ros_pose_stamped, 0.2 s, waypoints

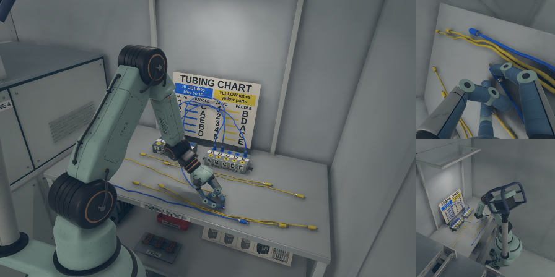R 299 -285 28, -17 -75 -64, 14 62 -77, 29, tips 0 28 102, 17 9 147, -17 11 146. Base. Camera -447 -423 712, 84 22 -49, 28 -96 4
pose: {position: {x: 0.2994, y: -0.2853, z: 0.0282}, orientation: {x: -0.101, y: -0.900, z: 0.421, w: 0.045}}
gripper: {position: 0.0289}
thumb: {thumb_x: 0.0000, thumb_y: 0.0283, thumb_z: 0.1022}
index: {index_x: 0.0170, index_y: 0.0093, index_z: 0.1466}
middle: {middle_x: -0.0166, middle_y: 0.0106, middle_z: 0.1463}
base: {forward: 0.0000, left: 0.0000, turn_left: 0.000}

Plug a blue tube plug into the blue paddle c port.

pose: {position: {x: 0.3074, y: -0.2781, z: 0.0278}, orientation: {x: -0.096, y: -0.901, z: 0.422, w: 0.041}}
gripper: {position: 0.0283}
thumb: {thumb_x: 0.0000, thumb_y: 0.0282, thumb_z: 0.1023}
index: {index_x: 0.0169, index_y: 0.0093, index_z: 0.1466}
middle: {middle_x: -0.0162, middle_y: 0.0097, middle_z: 0.1468}
base: {forward: 0.0002, left: 0.0000, turn_left: 0.000}
